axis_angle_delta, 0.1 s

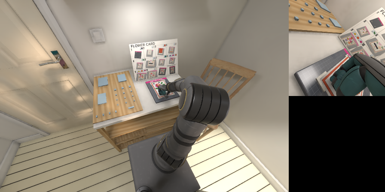R 428 -128 31, 5 1 -100, 96 27 5, 0, tips 18 37 68, 15 41 105, 5 36 62. Base. Head -18 50. Camera 13 135 578, 61 -20 -77, -31 -95 0

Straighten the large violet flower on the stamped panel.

position: 0.6 -0.5 1.4; thumb: 0.0 0.0 0.0; index: 0.0 -0.1 0.0; middle: 0.0 0.0 0.0
base: 0.0 0.0 0.0
head: 0.1 0.0
